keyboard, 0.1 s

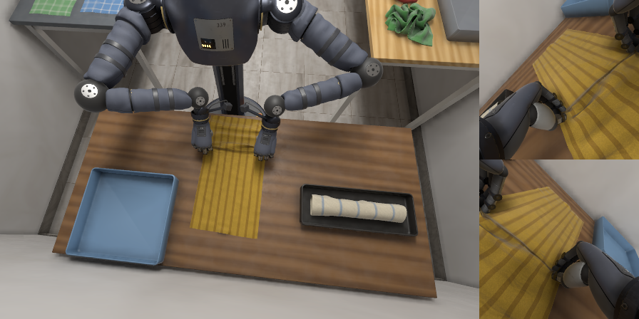R -149 860 347, 0 100 0, 0 0 -100, 0, tips 16 39 125, 21 53 126, 4 53 126, -13 47 122, -28 49 110. L 54 861 319, 0 100 1, 28 0 96, 0, tips 15 -38 125, 21 -52 125, 4 -51 125, -13 -47 122, -28 -49 109. Base. Camera 877, -3 95 32, 100 3 0

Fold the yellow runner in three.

R> d1 r5 s3 thumb 0 2 -1 index 0 -1 0 L> a1 r5 s3 thumb 1 -3 -2 index 0 2 -1 middle 0 1 -1
